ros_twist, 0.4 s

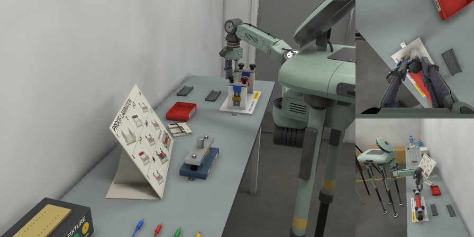R 697 -371 186, 0 0 -100, 98 -22 0, 32. Base. Camera -208 1134 735, 59 -70 -41, -77 -64 -3

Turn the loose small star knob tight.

twist: {linear: {x: 0.000, y: -0.002, z: 0.000}, angular: {x: 0.00, y: 0.00, z: -1.63}}
gripper: {position: 0.024}
cmd_vel: {linear: {x: 0.000, y: 0.000}, angular: {z: 0.000}}
